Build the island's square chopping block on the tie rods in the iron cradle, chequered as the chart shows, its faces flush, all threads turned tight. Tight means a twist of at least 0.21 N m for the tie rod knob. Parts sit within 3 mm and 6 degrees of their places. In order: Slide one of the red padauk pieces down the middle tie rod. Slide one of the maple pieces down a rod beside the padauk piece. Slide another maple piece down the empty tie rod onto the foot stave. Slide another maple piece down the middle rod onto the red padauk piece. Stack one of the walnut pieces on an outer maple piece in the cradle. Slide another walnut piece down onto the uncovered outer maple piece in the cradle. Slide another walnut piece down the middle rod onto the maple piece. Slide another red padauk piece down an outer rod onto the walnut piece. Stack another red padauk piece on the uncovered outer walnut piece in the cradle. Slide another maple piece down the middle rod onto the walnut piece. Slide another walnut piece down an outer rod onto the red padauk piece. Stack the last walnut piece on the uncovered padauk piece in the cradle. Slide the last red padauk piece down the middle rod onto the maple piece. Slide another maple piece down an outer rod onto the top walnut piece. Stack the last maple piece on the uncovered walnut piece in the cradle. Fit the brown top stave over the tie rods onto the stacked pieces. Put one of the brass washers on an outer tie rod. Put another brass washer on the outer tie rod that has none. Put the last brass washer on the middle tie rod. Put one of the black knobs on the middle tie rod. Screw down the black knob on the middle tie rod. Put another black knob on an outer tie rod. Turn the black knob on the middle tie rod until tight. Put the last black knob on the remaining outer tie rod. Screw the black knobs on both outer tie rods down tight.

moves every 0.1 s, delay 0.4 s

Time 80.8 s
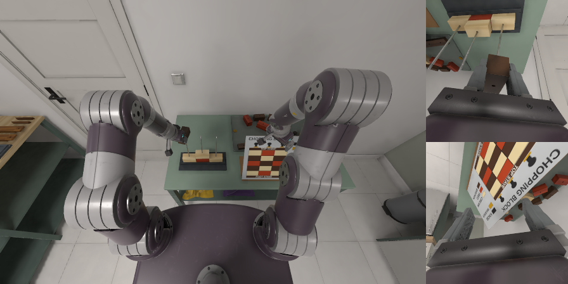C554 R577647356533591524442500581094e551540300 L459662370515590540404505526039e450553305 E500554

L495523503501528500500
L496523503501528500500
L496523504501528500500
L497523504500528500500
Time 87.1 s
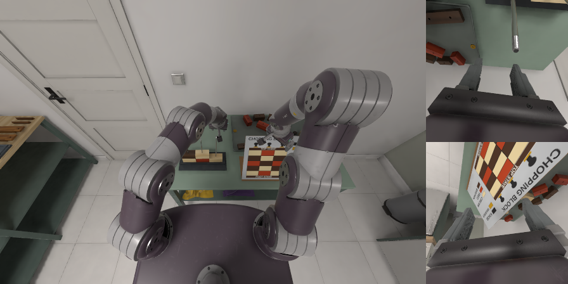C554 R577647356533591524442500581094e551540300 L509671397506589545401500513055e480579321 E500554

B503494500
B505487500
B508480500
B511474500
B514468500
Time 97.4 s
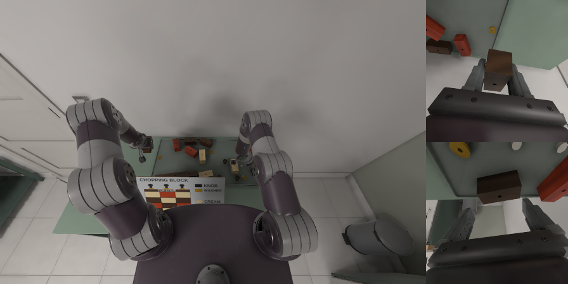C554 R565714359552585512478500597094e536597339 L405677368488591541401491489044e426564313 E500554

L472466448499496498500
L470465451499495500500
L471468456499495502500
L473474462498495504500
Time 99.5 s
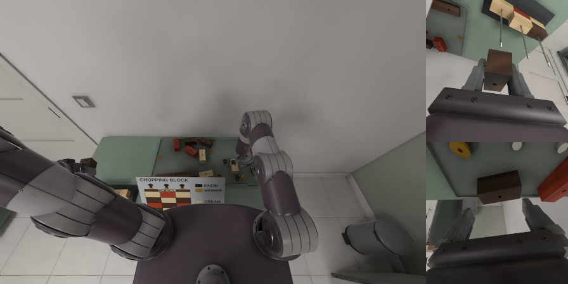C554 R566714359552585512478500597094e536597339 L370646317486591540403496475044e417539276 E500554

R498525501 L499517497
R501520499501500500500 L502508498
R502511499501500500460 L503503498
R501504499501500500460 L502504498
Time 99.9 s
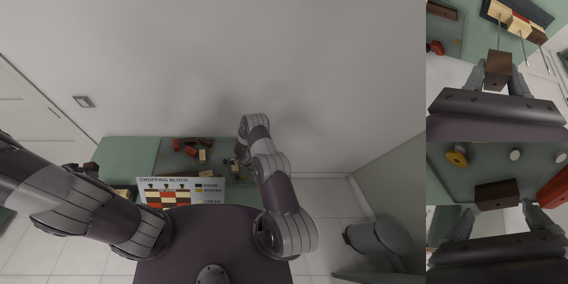C554 R564719361552585512477501597094e535601340 L368654316486591539403496475044e412542277 E500554

R500502499500499501460 L501505498
R501502499500499501490 L501504499
R501502499500500500490
R501502499500500500490
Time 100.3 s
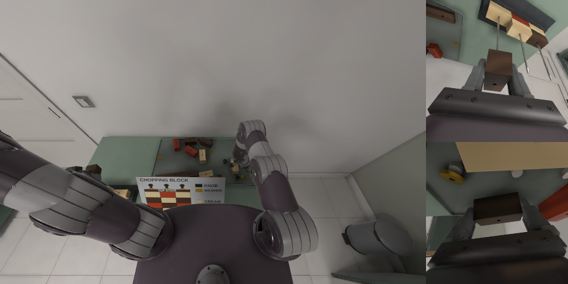C554 R564726361552585512477500597085e535610340 L368658315485591539403495475044e408545278 E500554

hold
hold
hold
L501494499
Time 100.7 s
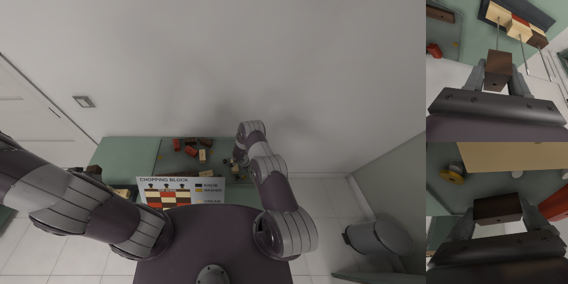C554 R564726362552584512476500597085e535610340 L368659316485591540403495475044e407546279 E500554

L501488499498500500500
L501490499
hold
R501502499500500501500
L501498500
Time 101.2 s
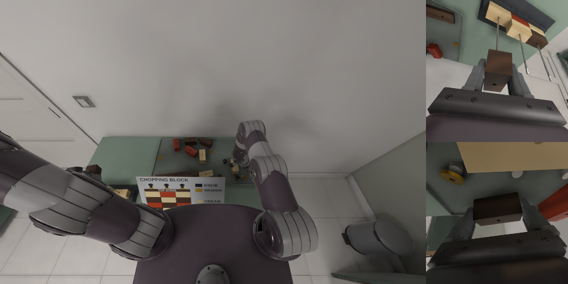C554 R564726361552584512476500597085e535610340 L368658315485591539403495475044e408545279 E500554

hold
hold
L501501499500500499500
L501503500501500499500
L500503500
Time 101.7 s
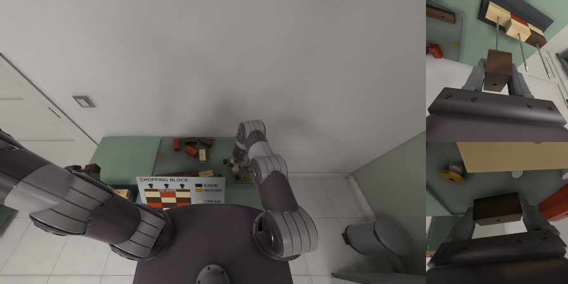C554 R564726361552584512476500597085e535610340 L368656315485591538403495475044e410544279 E500554

L501502499
L502504499
L502505499
L501503499
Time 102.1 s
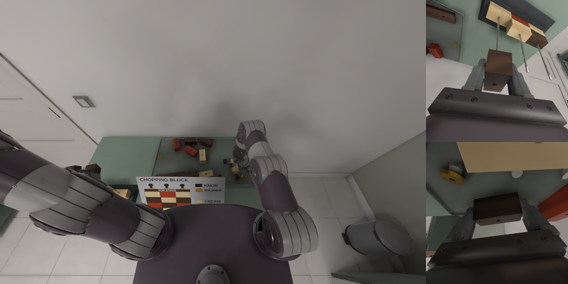C554 R564726361552585512476500597085e535610340 L368657316486591538403496475044e409544279 E500554

L501500499
hold
hold
R501482499 L502502500
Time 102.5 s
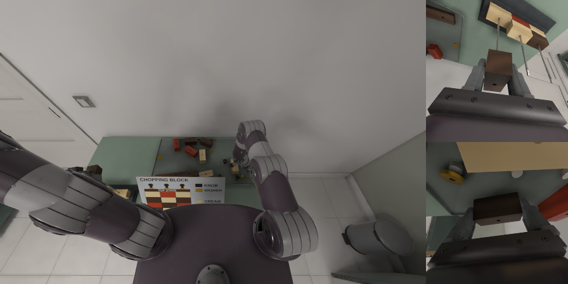C554 R564726361552585512476500597085e535610340 L368660316486591538403496475044e407546279 E500554

R501464499 L502505501
R501459499 L501508500
R501464498 L502512499501498500500
R501478499 L503513498503488498500
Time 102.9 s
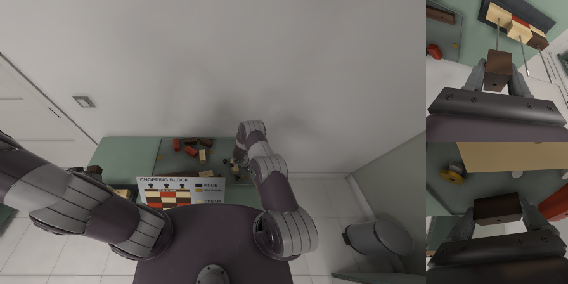C554 R564726361552585512476500597085e535610340 L368660316486591538403496475044e407546279 E500554

R502492499 L503511498505478497500
L504510499504473499500
L504510500501471500500
L504510499500471500500
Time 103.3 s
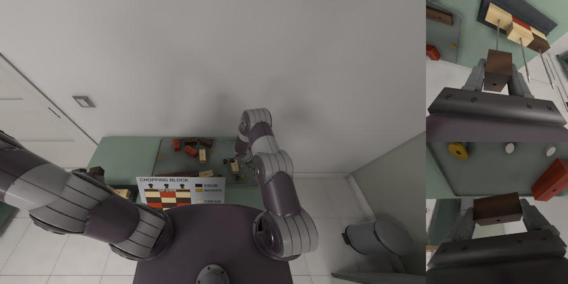C554 R564710361551585513476500597085e535595339 L368665316485591539404496471044e404549281 E500554

L504510499500472500500
L503510500500472500500
L503510501500471500500
L503509502500471500500
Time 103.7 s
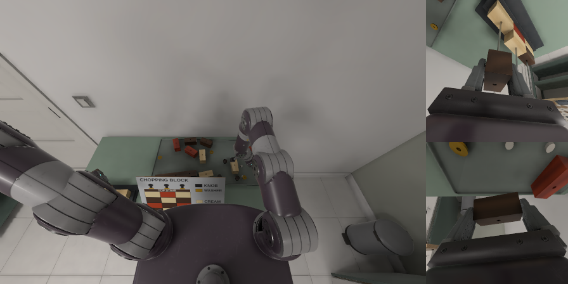C554 R564709361552585512476500597085e535593338 L369670316473590535420500439044e405552284 E500554

L502509502500471501500
L502510501500471501500
L501510501500472500500
L501509501500472500500
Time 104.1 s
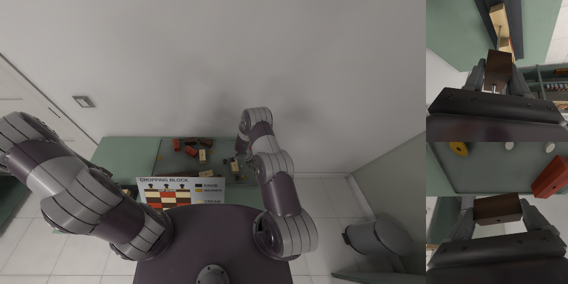C554 R564709361552585512476500597085e535593338 L370675317461590521453500412044e409557291 E500554

L501511501500473500500
R501499499 L501517500500483501500
L501523499
L501525498
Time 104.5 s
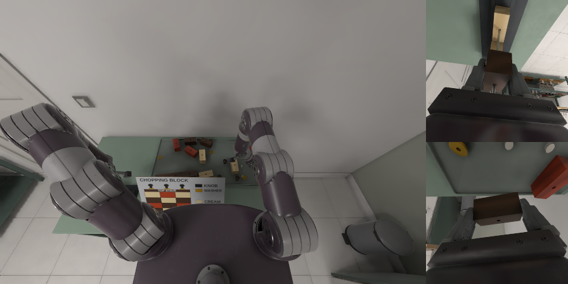C554 R564709361552585512476500597085e535593338 L370680317456590502495500400044e409561302 E500554

L502525498501501500500
L502520497501507499500
L503515496500513499500
L504510496500514499500
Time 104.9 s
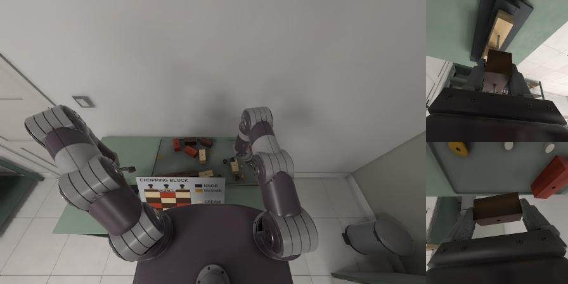C554 R564709361552585512476500597085e535593338 L370689318457590490521499402044e407569309 E500554

L503507497501512500500
L502510497500507500500
L503512497
L503507498
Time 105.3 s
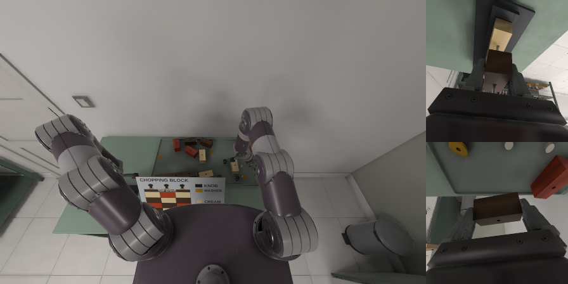C554 R564709361552585512476500597085e535593338 L370697318456590495510499401044e404577310 E500554

L503502498500500499500
hold
hold
L502512498500500500500
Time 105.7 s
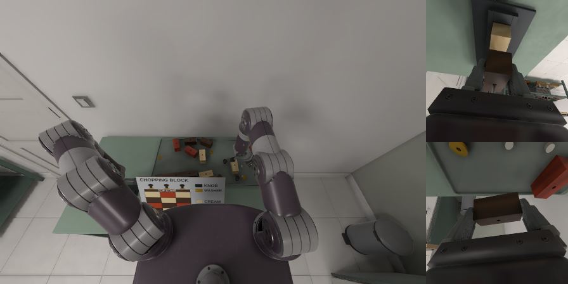C554 R564709361552585512476500597085e535593338 L370702318456590500499500400044e403581310 E500554

L501523499
L501520499
L501511499500500500512
L501504499
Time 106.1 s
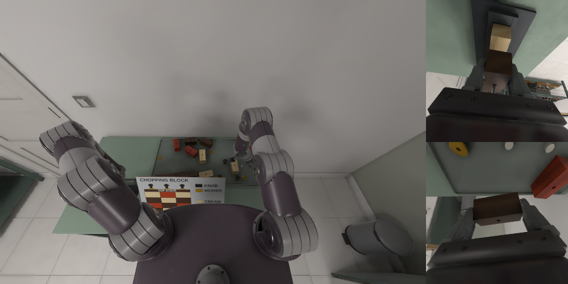C554 R564709361552585512476500597085e535593338 L370704318456590500499500400044e403582310 E500554

hold
hold
hold
hold
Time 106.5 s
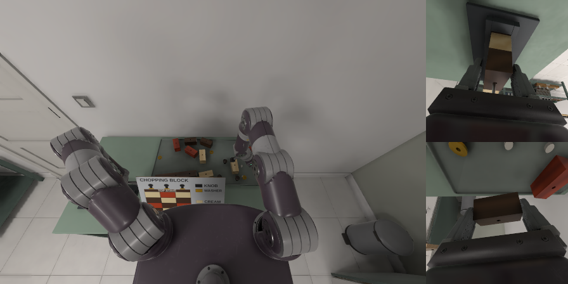C554 R564709361552585512476500597085e535593338 L370712318456590500499499400056e401590311 E500554

R486489507499493499500 L501484499500499500500
R471478515498486498500 L501470499500497500500
R459470520498481497500 L500467499500489501500
R451466523498478497500 L500469500500482500500
R447465523498477498500 L501468501500486500500
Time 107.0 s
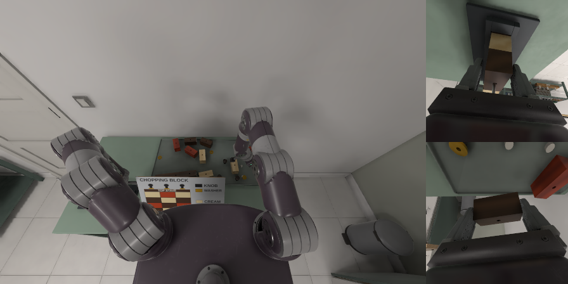C554 R564709361552585512476500597085e535593338 L370712318456590500499500400056e401591311 E500554

R445466522498478499500 L501465500500493500500
R444466519499479500500 L501463499
R442466516500479500500 L503461498499501500500
R441465514500479501500 L511457498498510500500
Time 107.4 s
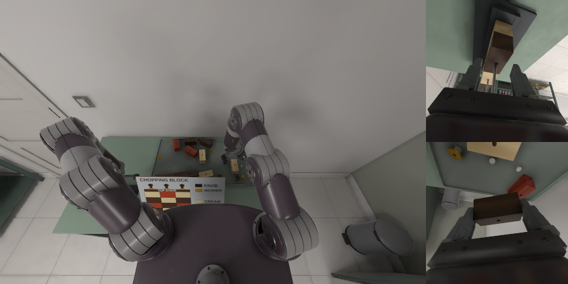C554 R547697370550583524451505587085e523584333 L370699318456590494514500401056e404579311 E500554

R440466511500479501500 L520452500498521499500
R440466509500479501500 L530452508500531497500
R440466506501479502500 L538456518502538496500
R440466504501478502500 L541464526503542495500
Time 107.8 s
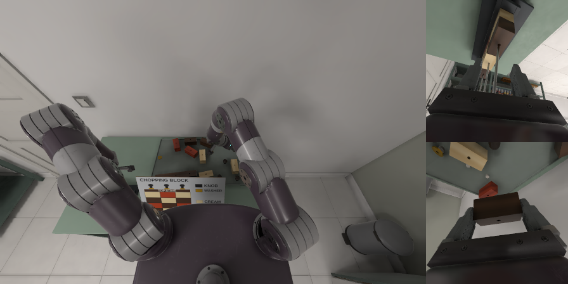C554 R522683378541583538425507566085e513575325 L370683319457590491519500402056e409564307 E500554

R440467503501478501500 L542471532503542495500
R448472501501480501500 L539477533501539496500
R456476501501482501500 L536480532500537497500
R466481501500486501500 L532483530499535499500
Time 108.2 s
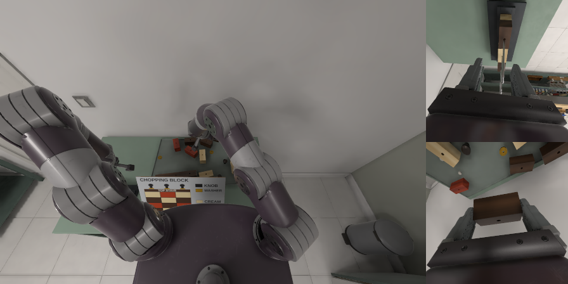C554 R498670383529583547410507543085e506569316 L380665322458591507484500401056e423546296 E500554

R476486499500490501500 L529486527498533501500
R487491499501494501500 L523489522498527502500
R496495499 L516491515498519502500
L510493509499511501500
